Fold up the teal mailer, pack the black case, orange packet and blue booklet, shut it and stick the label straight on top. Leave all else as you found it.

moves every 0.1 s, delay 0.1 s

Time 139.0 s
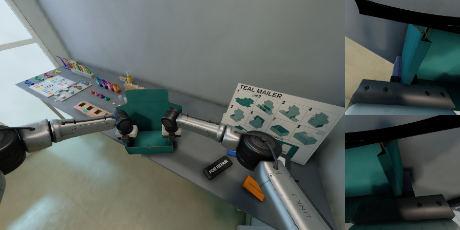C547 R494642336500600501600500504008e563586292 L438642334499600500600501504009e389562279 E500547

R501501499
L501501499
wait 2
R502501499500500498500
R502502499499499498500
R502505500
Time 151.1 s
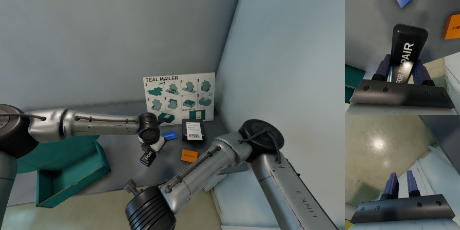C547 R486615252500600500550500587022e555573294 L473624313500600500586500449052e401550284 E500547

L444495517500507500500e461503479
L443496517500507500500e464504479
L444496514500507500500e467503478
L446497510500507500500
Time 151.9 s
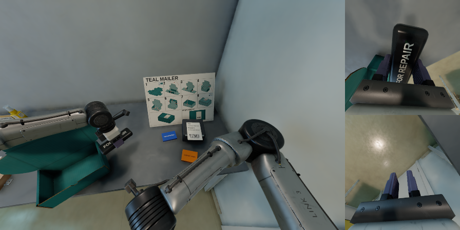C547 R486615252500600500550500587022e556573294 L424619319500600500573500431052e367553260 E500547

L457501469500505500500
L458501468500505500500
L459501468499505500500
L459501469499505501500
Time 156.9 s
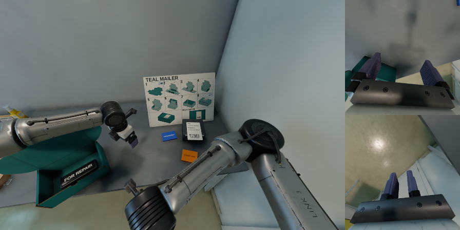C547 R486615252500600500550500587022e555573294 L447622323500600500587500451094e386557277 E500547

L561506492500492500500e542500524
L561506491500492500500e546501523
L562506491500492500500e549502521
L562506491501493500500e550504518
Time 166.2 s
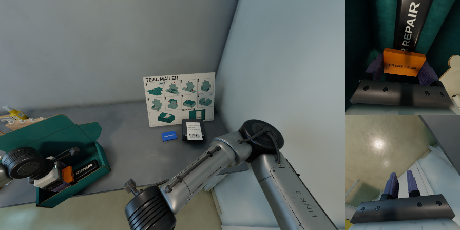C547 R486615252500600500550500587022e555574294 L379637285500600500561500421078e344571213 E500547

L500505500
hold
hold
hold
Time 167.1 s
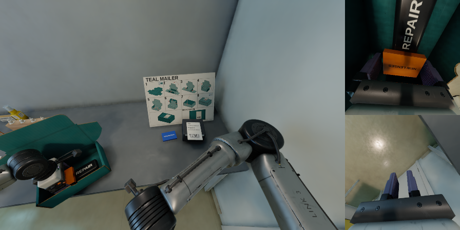C547 R486615252500600500550500587022e555574294 L379639285500600500561500421091e344572214 E500547

L501462500500500500497
L503456503
L509460507e502490508
Re500499501 L522474517500502500500e505485525
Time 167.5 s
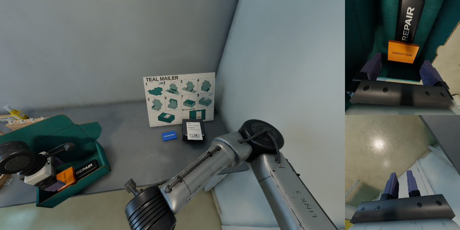C547 R486615252500600500550500587022e556574294 L381623286500600500561500421088e344570213 E500547

L534488528500504500497
L542497534500505500500
L547500536500505500497
L548502537500505500500
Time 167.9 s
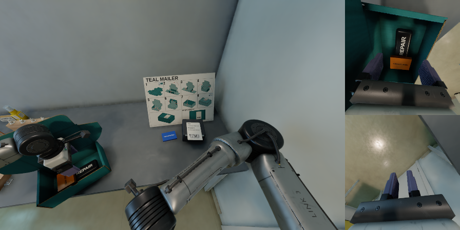C547 R486615252500600500550500587022e555574294 L398620299500600500556500417082e350563234 E500547

L549502537500505500497e529486555
L548501537500505500500
L548500537500505500497
L549503535500505499500
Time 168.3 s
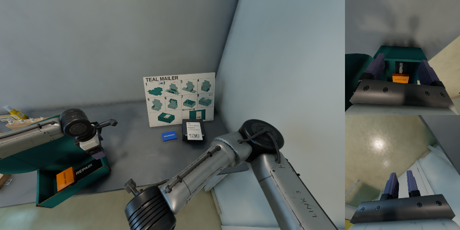C547 R486615252500600500550500587022e555573294 L419620316499600499549500413076e364558257 E500547

L551504532501505499497e539498542
L552506527501505500500e542498539
L553507524501506500500e544500536
L555508521500506500500
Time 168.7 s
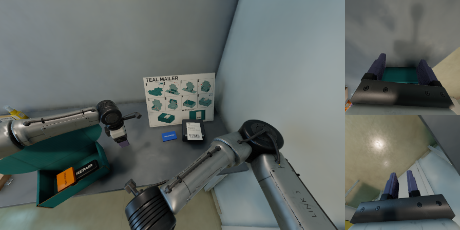C547 R486615252500600500550500587022e555574294 L438622327500600500543500410073e378558271 E500547

L556508519500506500500
L556510518500507500500
L556510518501507500500e550509523
L557510518501506499500e553507520
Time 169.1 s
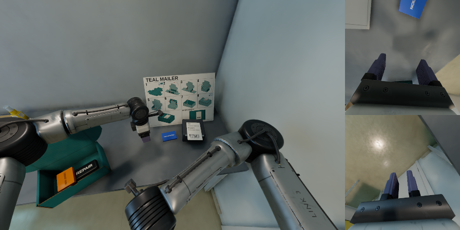C547 R486615252500600500550500587022e555574294 L466627337500600500533500406073e404562287 E500547

L556510517501506499500
L551511516500506500500
L543513514500505500500
L526516509
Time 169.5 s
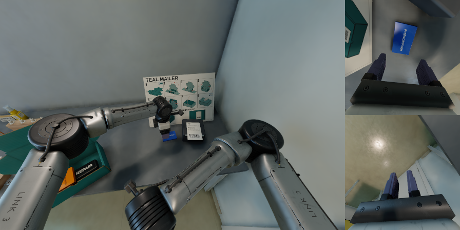C547 R486615252501600500550500587022e555574294 L488632343500600499525499403073e426568293 E500547

L510517504501501500500
L500512501
hold
hold
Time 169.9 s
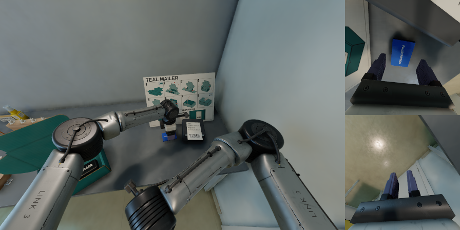C547 R486615252500600500550500587022e556574294 L491637344500600500524500403073e430571293 E500547

hold
hold
hold
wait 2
L499515501500500500497e504506501
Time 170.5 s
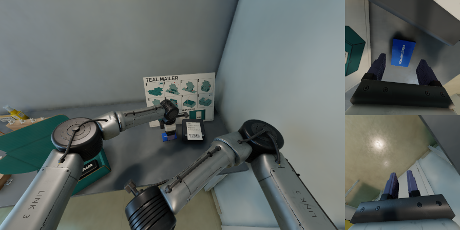C547 R486615252500600500550500587022e555574294 L491636344500600500524500403073e430571293 E500547

L499528500500500500489
L500526499
L500514499
L499505500
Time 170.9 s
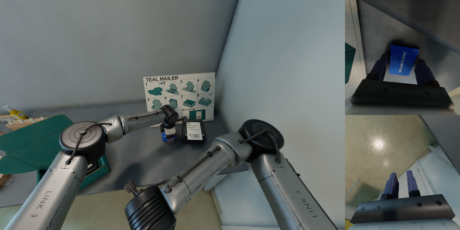C547 R486615252500600500550500587022e555574294 L490645345500600500524500403062e431575293 E500547

hold
hold
L501500500
hold
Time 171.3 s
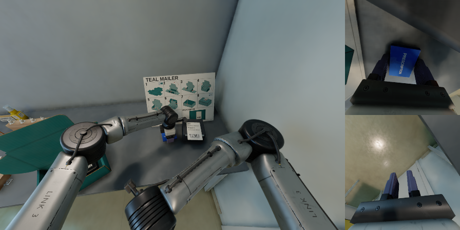C547 R486615252500600500550500587022e555574294 L490646345500600500524500403062e431576293 E500547

hold
hold
L500500500500500500497
L500500500500500500496
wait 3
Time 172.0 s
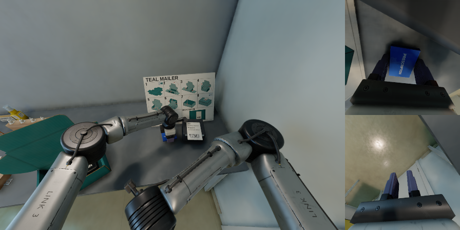C547 R486615252500600500550500587022e555574294 L490646345500600500524500403058e431576293 E500547

L500500500500500500497
hold
L500500500500500500497
hold
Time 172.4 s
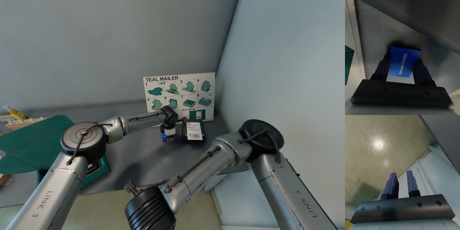C547 R486615252500600500550500587022e555574294 L490646345500600500524500403054e431576293 E500547

hold
hold
hold
L500500500500500500496
L500500500500500500509
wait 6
L500487500500499500500
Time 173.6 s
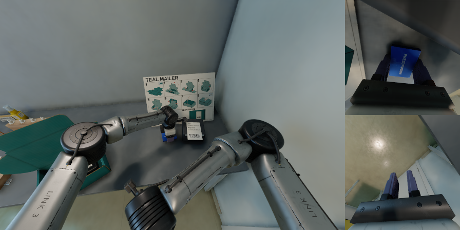C547 R486615252500600500550500587022e555574294 L490646345500600500524500403054e431576293 E500547

L500473500500498500500
Re500499500 L498462500500497500500e494476500
L495459499500496500500e492474500
L486464496500496500500e481476497
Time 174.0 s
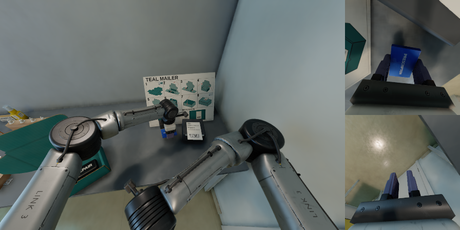C547 R486615252500600500550500587022e555573294 L490631344500600500528500404054e428567293 E500547

L475472492500496500500
L461483487499495500500
L450490484499495500500
L444494483500495500500e446491483
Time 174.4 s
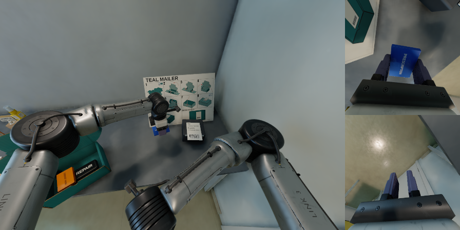C547 R486616252500600500550500587022e555574294 L477624340500600500534500406054e417562291 E500547

L442496482500495500500e447490479
L442497481499495500500e449493476
L442498481499494500500e452495474
L445497481499494501500e455498472
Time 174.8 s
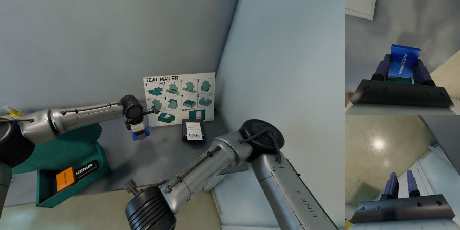C547 R486615252500600500550500587022e556573294 L452621332501600500541500409054e394558282 E500547

L447498480500495501500e458499470
L449499478500495500500
L451499475499495500500
L454500472499494500500
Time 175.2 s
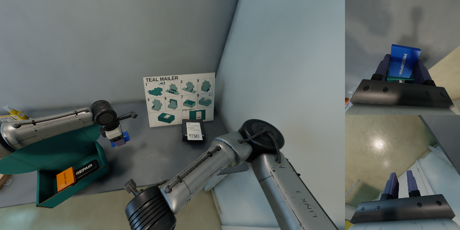C547 R486615252500600500550500587022e556573294 L427621321500600500549500413054e370558264 E500547

L456501470500494500500
L457501468500494500500e468504458
L459501468500494500500e472505458
L459501469500494500500e474507455
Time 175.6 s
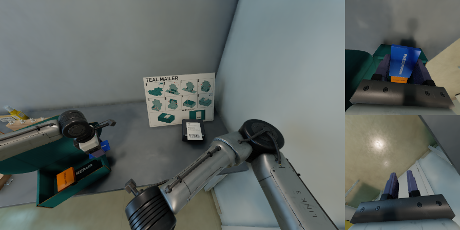C547 R486616252500600500550500587022e556574294 L408621308501600500557500418054e356561246 E500547

L462502471499495500500e478507457
L477501481499497501500e487506473
L493500494
hold
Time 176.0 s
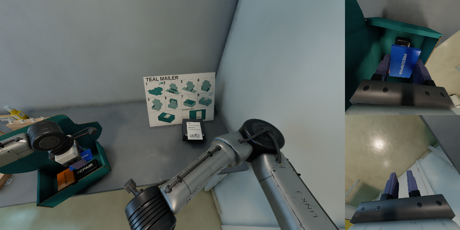C547 R486615252500600500550500587022e556573294 L397621299500600500561500421054e350563234 E500547

L501500502
hold
hold
hold
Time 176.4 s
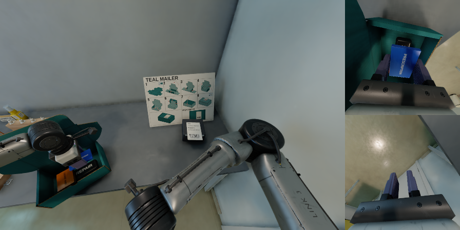C547 R486615252500600500550500587022e556573294 L398621300500600500561500421054e350563234 E500547

L500500500
hold
L500500499
hold
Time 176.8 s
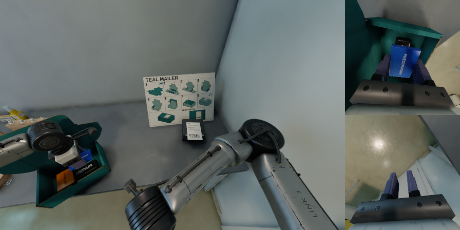C547 R486615252500600500550500587022e556573294 L398621299500600500561500421054e350563234 E500547

hold
L500513500
L499525499
L498530498
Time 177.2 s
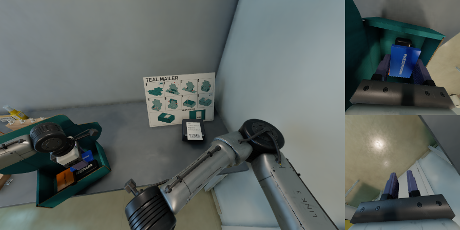C547 R486615252500600500550500587022e556573294 L397626299500600500561500421054e350564235 E500547

L498529498
L499524498
L499518499
L499514500
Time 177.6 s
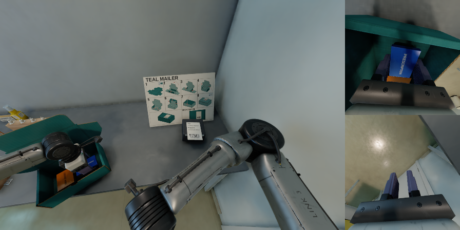C547 R486615252500600500550500587022e555573294 L397637299500600500561500421054e350567236 E500547

L500511500500500500513
hold
L500502499
hold
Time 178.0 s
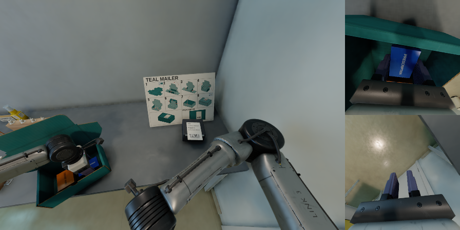C547 R486615252500600500550500587022e556573294 L397640298500600500561500421058e351568236 E500547

hold
hold
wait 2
L500497500
L500480500e498492495
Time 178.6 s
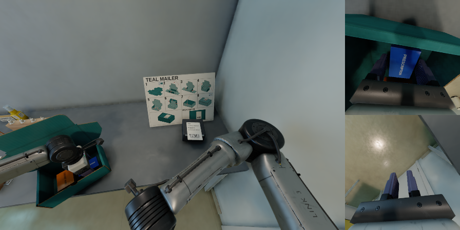C547 R486615252500600500550500587022e556573294 L397640298500600500561500421067e351568236 E500547

L500462501e497487492
L500453501e498487493
L500456500e498488493
L500472500e499492496
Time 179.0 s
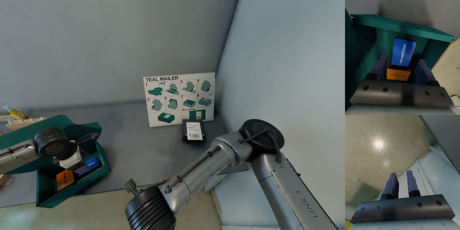C547 R486615252500600500550500587022e556573294 L397624298500600500561500421067e350563233 E500547

hold
hold
hold
hold
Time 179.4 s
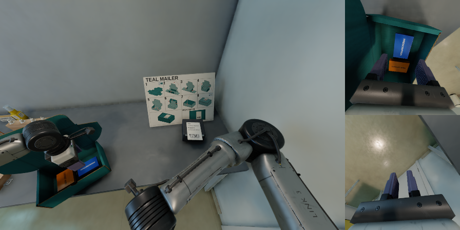C547 R486615252500600500550500587022e556573294 L397619298500600500561500421067e350562233 E500547

L500500500
L501500501
hold
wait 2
B500500503
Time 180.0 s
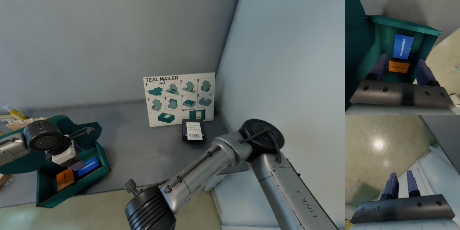C547 R486615252500600500550500587022e556573294 L397619299500600500561500421067e350562233 E500547

B500500511
B500500523
B500500536
B500500547
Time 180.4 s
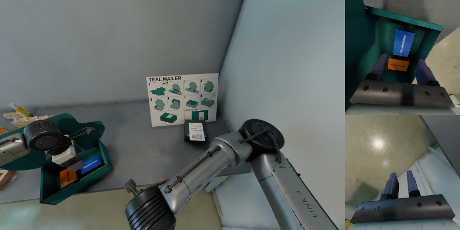C547 R486615252500600500550500587022e554573295 L397619299500600500561500421067e349562230 E500547

B500500556
B500500564
B500500570
B500500575
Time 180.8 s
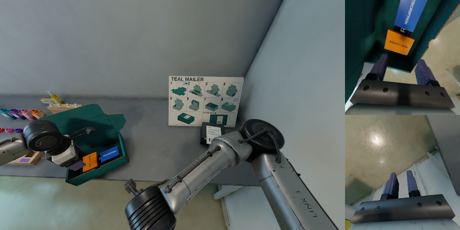C547 R486615252500600500550500587022e552573296 L397619299500600500561500421067e349562229 E500547

B500500577
B500500578
B500500576
B500500572
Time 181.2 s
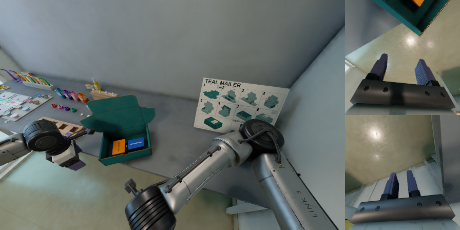C547 R486615252500600500550500587022e553573296 L397619299500600500561500421067e349562229 E500547

B500500566
B500500558
B500500550
B500500539
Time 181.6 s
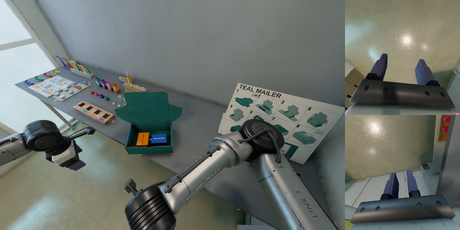C547 R486615252500600500550500587022e554573295 L397619299500600500561500421067e349562230 E500547

B500500528
B500500515
hold
hold
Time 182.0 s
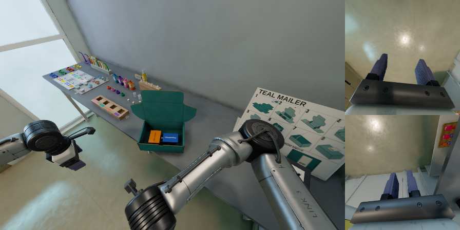C547 R485615252500600500550500587022e556573294 L397619299500600500561500421067e350562233 E500547

R517492520500497501512 L511495512502505494467 B500500500
R533483540500493503500 L522489524503510489500
R542479550501492503500 L528487530504511486500
R542480550501492503500 L529488530504511486500
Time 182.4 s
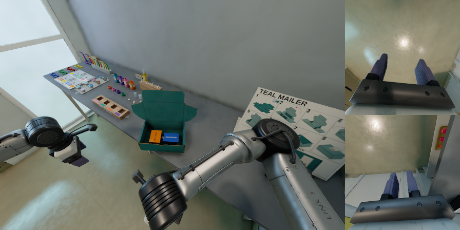C547 R494611263497600500544501590022e575571292 L403616305510599502553496415065e352561239 E500547

R539481547501492503500 L526487527504511486500
R538481546501492503500 L524486527504512486500
R538481547501491503500 L524487528504512487500
R537481548501491503500 L525488530504511487500e515498524
